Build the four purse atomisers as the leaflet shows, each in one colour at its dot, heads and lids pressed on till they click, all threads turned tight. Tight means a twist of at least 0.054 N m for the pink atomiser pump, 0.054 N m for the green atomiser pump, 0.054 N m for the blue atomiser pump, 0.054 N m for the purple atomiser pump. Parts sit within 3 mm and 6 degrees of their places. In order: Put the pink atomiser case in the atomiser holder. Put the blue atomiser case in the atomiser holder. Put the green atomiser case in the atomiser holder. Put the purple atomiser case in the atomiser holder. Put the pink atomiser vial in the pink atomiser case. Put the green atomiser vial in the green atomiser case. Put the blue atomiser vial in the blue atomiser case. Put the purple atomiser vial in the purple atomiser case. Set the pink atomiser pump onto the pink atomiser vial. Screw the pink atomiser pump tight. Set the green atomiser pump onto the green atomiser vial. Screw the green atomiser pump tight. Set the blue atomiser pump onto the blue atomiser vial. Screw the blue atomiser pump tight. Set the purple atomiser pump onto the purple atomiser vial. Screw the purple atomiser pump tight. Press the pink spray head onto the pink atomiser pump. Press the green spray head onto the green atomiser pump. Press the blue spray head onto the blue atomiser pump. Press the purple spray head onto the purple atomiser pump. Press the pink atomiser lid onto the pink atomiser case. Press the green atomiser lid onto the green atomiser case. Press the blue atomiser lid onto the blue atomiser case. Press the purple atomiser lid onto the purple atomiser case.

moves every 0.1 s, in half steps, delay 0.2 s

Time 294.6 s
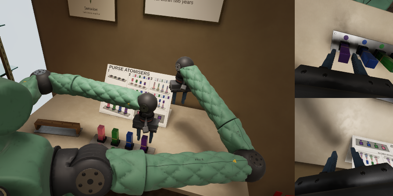C533 R550653479500600500401500484040e597643372 L506676430500600500403500526052e383620460

L497458496
L496432496
L487412496
L464414491
L443432490
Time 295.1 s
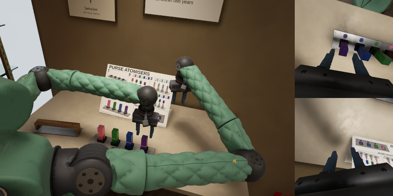C533 R550653479500600500401500484040e597643372 L505662430501600500403500526052e382613459

L436456491
L440474491
L458486490e474510507
L473490491
L486494493
